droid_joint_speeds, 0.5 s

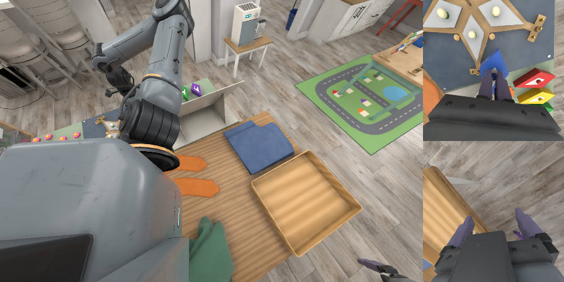R joints 41 -13 9 79 -36 -115 34, 628 -158 146, 14 2 -99, -2 -100 -2, 94. L joints 134 71 67 115 67 4 73, -174 576 109, 0 0 -100, 12 99 0, 12. Torso joints 473. Base. Head 86 63. Camera 165 63 706, 3 45 -89, 100 -7 0

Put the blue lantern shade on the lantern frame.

[0.00, 0.00, 0.00, 0.00, 0.00, 0.00, 0.00, 0.00, -0.01, 0.49, -0.25, -0.09, 0.33, -0.20, 0.07, 1.00, 0.000, 0.000, 0.000, 0.000, 0.00, 0.00]
